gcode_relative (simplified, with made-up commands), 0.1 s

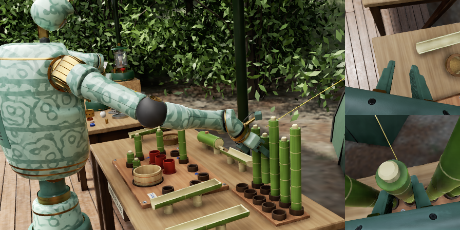R 611 -537 154, 70 -17 -69, -24 -97 0, 31. L 426 389 288, 30 37 -88, 79 -62 1, 28. Base. Camera -402 -1567 660, 51 83 -23, 84 -54 -8

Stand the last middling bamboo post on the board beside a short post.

T1 G91 G1 X-8.2 Y2.8 Z22.9 A0.0 B0.0 C0.0 S0.2
